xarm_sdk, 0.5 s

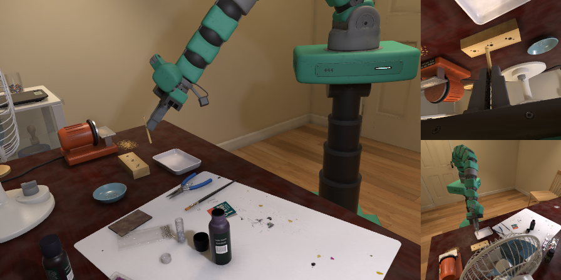R 478 -586 863, 36 -56 -74, 84 54 0, 4. Camera 1253 -256 1139, -91 -20 -37, -18 98 -7
arm.set_servo_cartesian([477.7, -585.6, 863.0, 179.7, 42.1, 122.4])
arm.set_gripper_position(33)

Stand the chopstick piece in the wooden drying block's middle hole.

arm.set_servo_cartesian([489.8, -595.7, 845.2, 179.0, 49.5, 127.3])
arm.set_gripper_position(49)
